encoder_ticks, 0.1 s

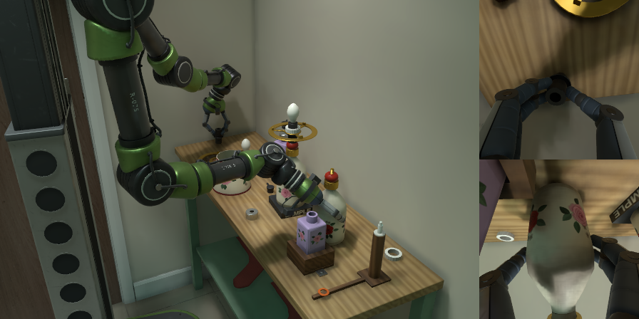R joints -22 -3 88 -53 -61 -50, 579 -117 93, 66 17 -74, -26 97 0, 84, tips 0 -51 145, 12 51 146, -12 51 147. L joints 44 29 50 -27 -102 -51, 418 607 58, 7 -1 -100, -99 11 -7, 18, tips 0 17 144, 12 -18 146, -12 -18 146. Torso joints 698. Base. Camera 90 -1108 792, 21 87 -44, 97 -25 -3
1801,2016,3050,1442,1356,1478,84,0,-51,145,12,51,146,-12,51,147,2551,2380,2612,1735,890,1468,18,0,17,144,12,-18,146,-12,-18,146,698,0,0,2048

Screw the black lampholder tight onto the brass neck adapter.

1800,2016,3050,1441,1355,1479,70,0,-21,141,12,26,144,-12,26,145,2551,2378,2619,1735,886,1466,3,0,-2,136,12,-2,140,-12,-3,140,698,0,0,2048
